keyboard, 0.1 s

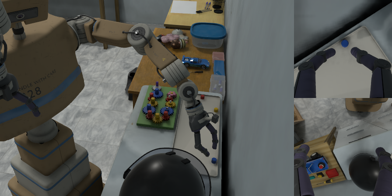R -326 499 545, 0 100 0, 56 0 83, 126, tips 0 -74 146, 0 74 147. L 224 806 768, 38 86 -35, -67 0 -74, 29, tips 0 23 146, 0 -22 147. Base. Camera 856, 0 60 80, 100 0 0

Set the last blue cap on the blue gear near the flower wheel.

L> d3 f3 s5
